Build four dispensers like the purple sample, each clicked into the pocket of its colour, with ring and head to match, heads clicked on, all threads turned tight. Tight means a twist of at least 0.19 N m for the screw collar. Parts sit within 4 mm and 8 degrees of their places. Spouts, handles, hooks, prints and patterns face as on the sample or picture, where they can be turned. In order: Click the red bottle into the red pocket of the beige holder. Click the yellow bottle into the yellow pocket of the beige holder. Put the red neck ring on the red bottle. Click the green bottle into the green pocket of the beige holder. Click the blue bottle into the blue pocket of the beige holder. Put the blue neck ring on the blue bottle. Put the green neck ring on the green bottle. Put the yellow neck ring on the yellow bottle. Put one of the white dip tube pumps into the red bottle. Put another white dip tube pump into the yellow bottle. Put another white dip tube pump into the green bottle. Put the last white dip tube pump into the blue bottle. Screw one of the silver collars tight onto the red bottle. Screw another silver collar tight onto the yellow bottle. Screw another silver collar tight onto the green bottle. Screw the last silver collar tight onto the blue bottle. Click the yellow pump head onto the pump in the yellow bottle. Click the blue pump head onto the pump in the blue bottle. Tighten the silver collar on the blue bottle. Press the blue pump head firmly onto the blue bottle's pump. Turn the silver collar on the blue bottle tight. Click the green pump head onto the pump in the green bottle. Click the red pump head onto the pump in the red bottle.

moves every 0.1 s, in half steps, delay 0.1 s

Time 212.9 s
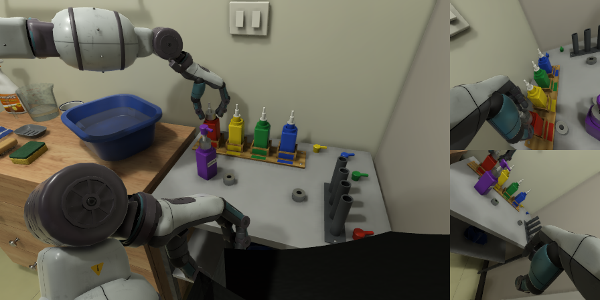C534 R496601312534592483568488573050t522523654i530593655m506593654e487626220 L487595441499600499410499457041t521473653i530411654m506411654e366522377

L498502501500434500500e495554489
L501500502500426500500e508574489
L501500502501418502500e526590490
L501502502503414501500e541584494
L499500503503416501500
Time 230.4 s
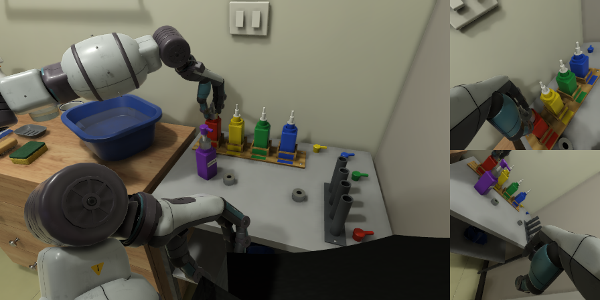C534 R496601312534592483568488573050t522523654i530593655m506593654e487626220 L488595443501600499439500421024t523466653i529415655m505427654e370555369

L502500499501496502500t499504500i500494500m500488500
Li501496499
Lt499501500i501500500m500494501
Lt499500500i501503500
Li500503500
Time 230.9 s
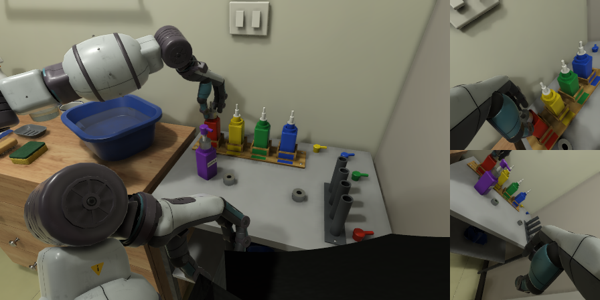C534 R496601312534592483568488573050t522523654i530593655m506593654e487626220 L488595443500600500441500419036t522469653i530411654m505415654e371556369

Li500503500m501500500
Li500502500
Li500502500
hold
hold
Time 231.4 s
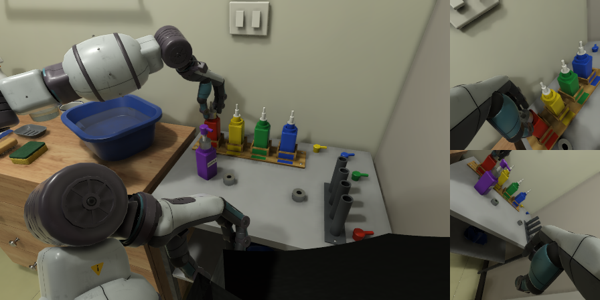C534 R496601312534592483568488573050t522523654i530593655m506593654e487626220 L488595443500600500441500419034t522469653i530415655m506415654e371556369

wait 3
Lt500501500
Lt500497500i500503500m500504500
Lt500496500i500505500m500505500
hold
Lt499496500i500505500m500505500
Lt499500500i500501500m499500500
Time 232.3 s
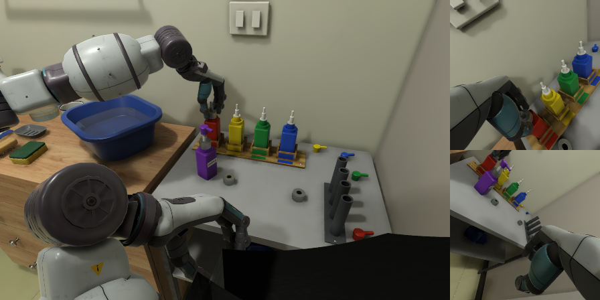C534 R496601312534592483568488573050t522523654i530593655m506593654e487626220 L488595443500600500441500419028t522467653i530419655m506420655e371556369

Lt501485496i500509497m500504498
Lt503471490i499518494m500508496
Lt505461485i499524491m501512495
Lt504464486m501512495
Lt504464486i499524491m501514495
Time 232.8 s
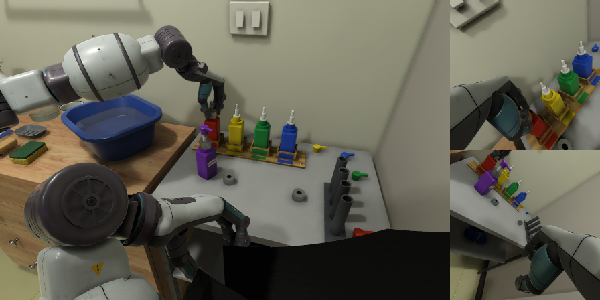C534 R496601312534592483568488573050t522523654i530593655m506593654e487626220 L488595443500600500441500419023t522464652i530421654m506420654e371556369

Lt503467488i499522492m501513495
L500504500t502474491i500518494m501511496
L500510500t502475492i500517494m501510496
L500514500i500517495
L498518501t503471490i499519494m500511496
L498522501t503467488i499521492m500512495
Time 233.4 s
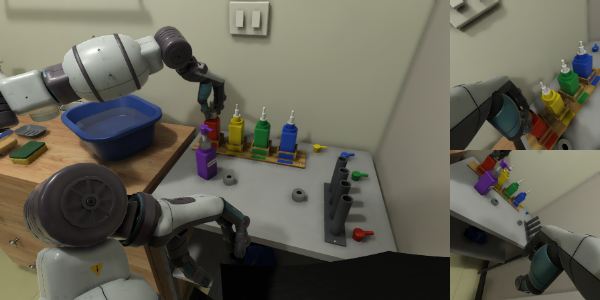C534 R496601312534592483568488573050t522523654i530593655m506593654e487626219 L488596443500600500441500419023t522464653i531421654m506421654e371556369

L498524501t503463486i498524491m501513495
Lt503464486
L496524502
Li500522492
hold
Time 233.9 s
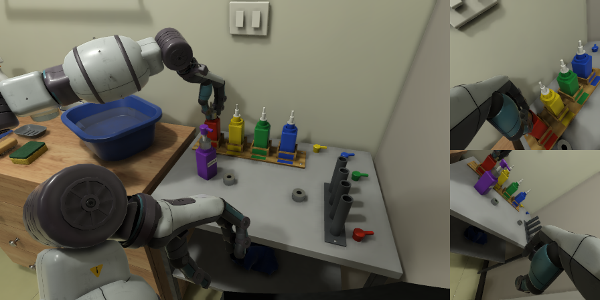C534 R496601312534592483568488573050t522523654i530593655m506593654e487626219 L488596443501600501441501419022t523464653i529422654m506421653e371556369

hold
L496518502
L496514502
L496510502e496494502
L498506501
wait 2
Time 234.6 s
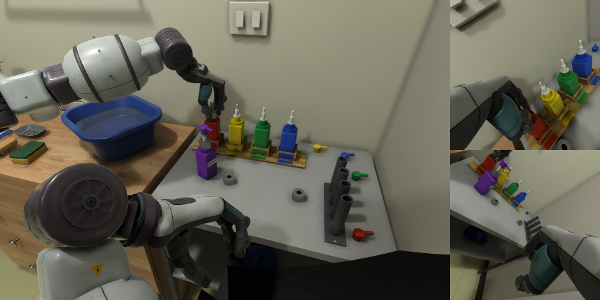C534 R496601312534592483568488573050t522523654i530593655m506593654e487626220 L488596443500600500441501419021t524464652i531423654m506421653e371556369

L498502501500500500500
hold
hold
hold
L500500500
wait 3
L498504501t502474491i498516494m500509497
L496506502t500492498i499505499m500503499
Lt500501500i500499500m500499500
L498506501498500501500
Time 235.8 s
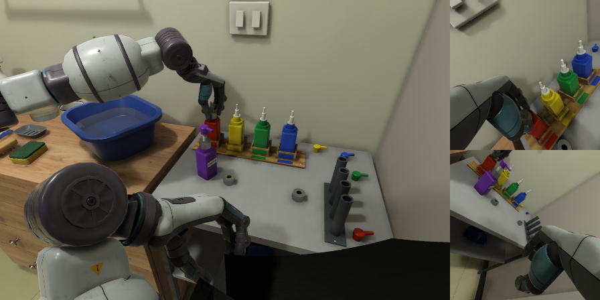C534 R496601312534592483568488573050t522523654i530593655m506593654e487626220 L488596443501600501441501419023t524465653i531422654m506420654e371556369

Lm500499500
L498506501t500501500i500500499m500499500
Lt500503500i500497500m500497500
Lt499507500i500492500m500492500
Lt498508500i499490500
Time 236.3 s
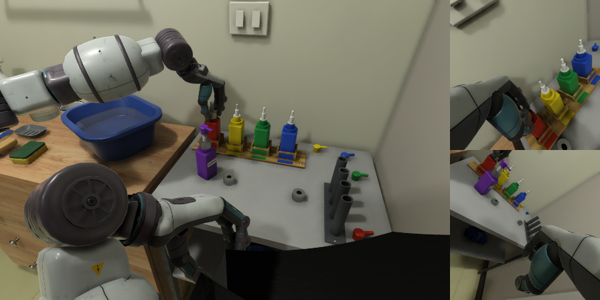C534 R496601312534592483568488573050t522523654i530593655m506593654e487626220 L488597443500600500441500419028t524467653i532420654m506418654e371556369

Lt498505500i498492500
Lt498501500i499497500
Li499500501m500500501
L500498500i500501501
L500486500
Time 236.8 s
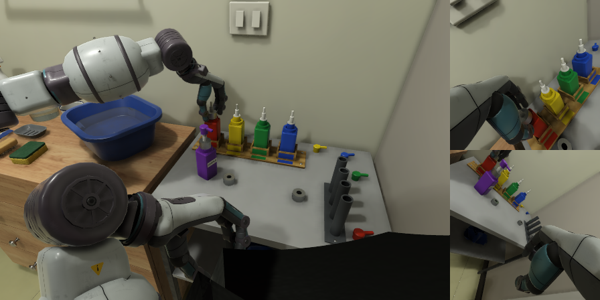C534 R496601312534592483568488573050t522523654i530593655m506593654e487626220 L488597443500600500441500419042t521473653i530410655m506411655e371556369

L500468500i500501500
L502442499500498500500
L506424493500494500500
L521424474500488500500
L542440453498482501500
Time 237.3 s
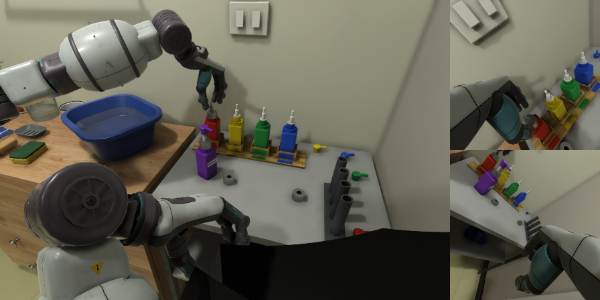C534 R495601312534592483568488573050t522523654i530593655m506593654e487626220 L489582441501600500444501417041t521473653i530411655m506411655e372551371

L561468433498478501500e547500515
L572490424500474500500e557510513
L576508417500472500500e569522509
L576516417498470501500e580530506
L575524416499468503500e588532503
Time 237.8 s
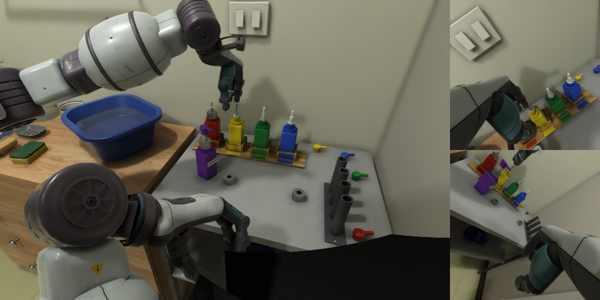C534 R496601312534592483568488573050t522523654i530593655m506593654e487626220 L505579424501600500463500407041t521473653i530411655m506411655e384554374

L574528418501468502500e595534499
L574534418501468502500e599536493
L572534419498466501500e603536489
L573536421498466501500e607536483
L573544421499468503500e606538476
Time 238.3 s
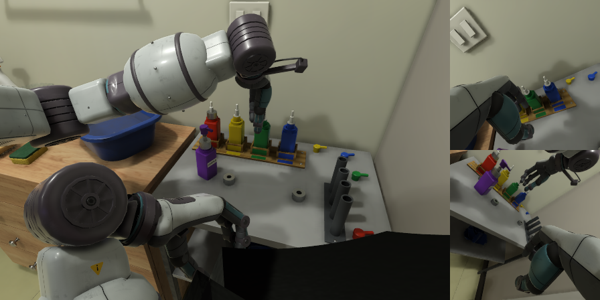C534 R496601312534592483568488573050t522523654i530593655m506593654e487626220 L524586403501600500492500400041t521473653i530411655m506411655e407563373

L571548422499468503500e604538468
L570550423501470502500e600534464
L567558426500472500500e587502483
L562564431500474500500e575466504
L549568446499476503500e563470501
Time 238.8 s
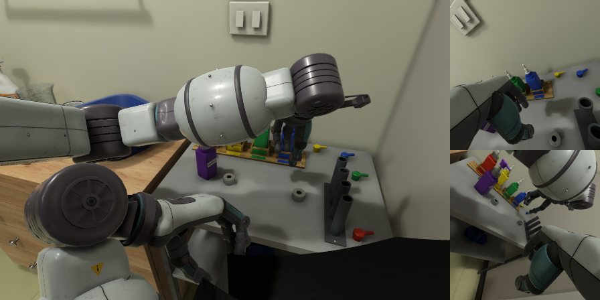C534 R496601312534592483568488573050t522523654i530593655m506593654e487626220 L542599383501600500519500402041t521473653i530411655m506411655e433570366

L538570460498482501500e551496487
L523564474498488501500e531504490
L510546489499492498500e514492502
L503526496499496498500e504482509
L498514501e500482509
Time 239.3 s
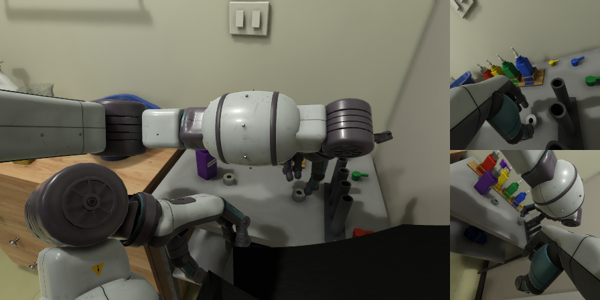C534 R496601312534592483568488573050t522523654i530593655m506593654e487626220 L549615376500600500532500405041t521473653i530411655m506411655e444565366

L500506500
L500500500500500500500
hold
hold
L500508500e502494504
L500516500e501490506
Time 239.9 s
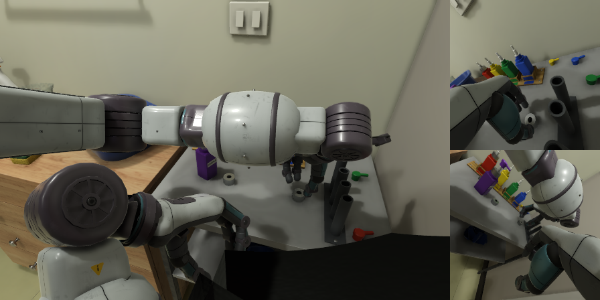C534 R496601312534592483568488573050t522523654i530593655m506593654e487626220 L549616376500600500532500405041t521473653i530411655m506411655e444563367

L500520500e501488506
L499520498e502490504
L499522498e500498500
L499524498e501506497
L500520500
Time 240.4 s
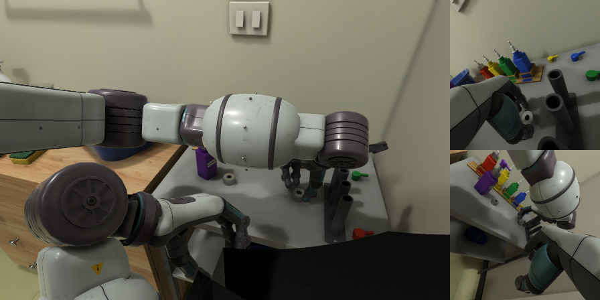C534 R496601312534592483568488573050t522523654i530593655m506593654e487626220 L548621376500600500532500405041t521473653i530411655m506411655e444562367

L502512499
hold
L500502500
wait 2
L500500500500498500500i500502500m500503500
Lt500496501i500506500m500506500
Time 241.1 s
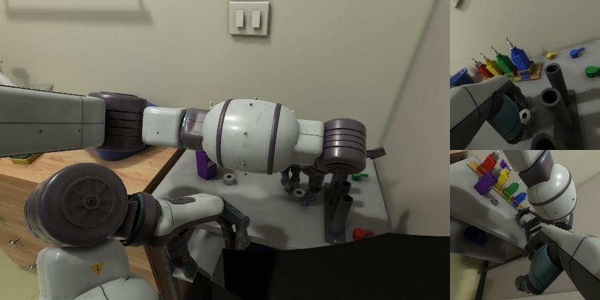C534 R496601312534592483568488573050t522523654i530593655m506593654e487626220 L548623375500600500532500405041t521473653i530411655m506411655e444563367

hold
Li500506500m500506500
Lt500494500i500506500m500506500
Lt500494500i500506500m500506500
Lt500499500i500501500m500506500
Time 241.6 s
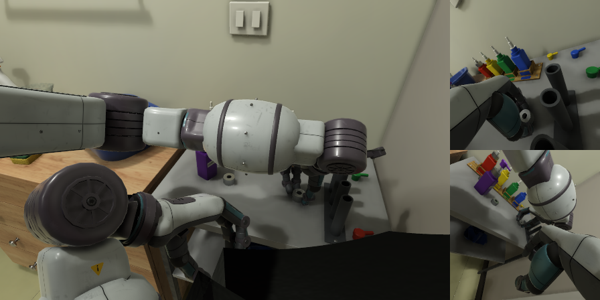C534 R496601312534592483568488573050t522523654i530593655m506593654e487626220 L548623375500600500533500406029t521469654i530419655m506419655e444563367

Lt500500499m500506499
Lt500493498i500505499m500502499
Lt501487497i500508498
L500498500t500489498i500506499
L500486500t501489498i499506498m500502499
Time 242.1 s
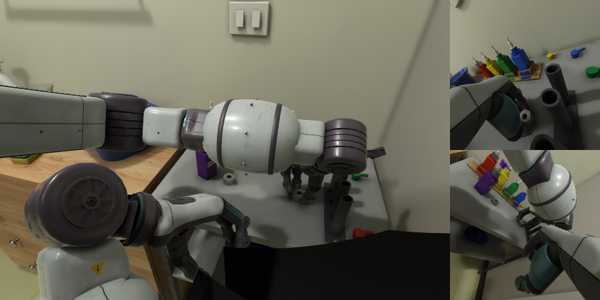C534 R496601312534592483568488573050t522523654i530593655m506593654e487626220 L549623375500600500533500406025t521468653i530420655m506423655e444563367

L498468501500502500500t501489498i499507498m500503498e499480512
L496440506500504500500i499508498e496436533
L490418516498508501500t501489498e493392550
L480406532498510501500t501488497i500509498m501503499e478368557
L468408549498510501500t501486497i500510497m501504499e460388550
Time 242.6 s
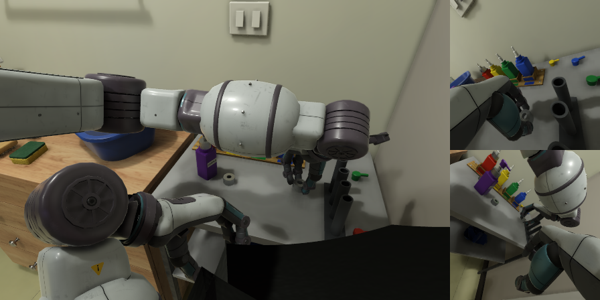C534 R496601312534592483568488573050t522523654i530593655m506593654e487626220 L548612377500600500530500405025t521467653i530420655m505423654e444551373

L458416562498512501500t501485497i500511497e441422539
L450426572498514501500e426444531
L447434580500514500500e422450526
L445444586500512500500t501485496e421454520
L445452586500514500500e419462516
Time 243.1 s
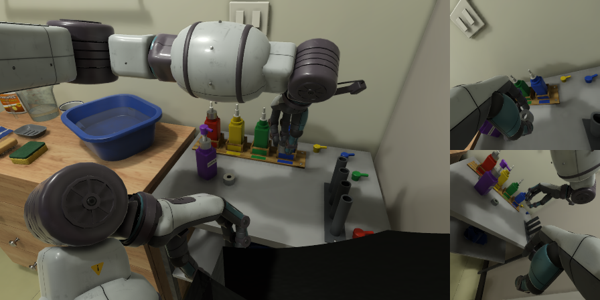C534 R496601312534592483568488573050t522523654i530593655m506593654e487626220 L537592393500600500519500402024t521466654i530421655m506422655e429530383

L444452587500514500500e419464512
L440462588500514500500e420470509
L440462593501512497500e423470506
L439470591499512498500e427490499
L441472590500512500500
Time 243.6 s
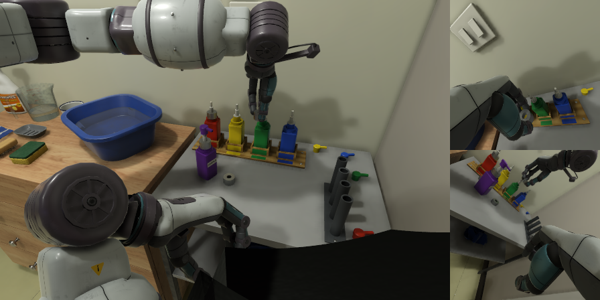C534 R496601312534592483568488573050t522523654i530593655m506593654e487626220 L522581416500600500507500400024t521466653i530420655m506422655e409521386

L446480583502510499500
L454492571502508499500
L466504549
L481514529500502500500
L493514512
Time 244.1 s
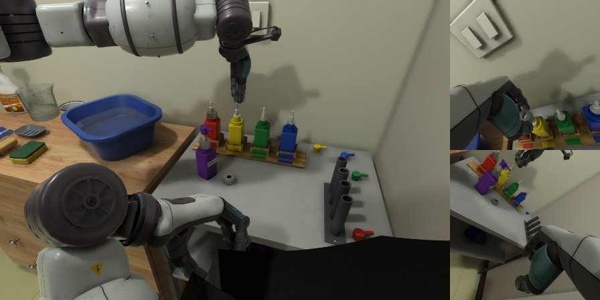C534 R495601312534592483568488573050t522523654i530593655m506593654e487626219 L509577436500600499499499400024t521466653i530420655m506422655e395521384

L497508504
hold
hold
hold
L501506502503500496500
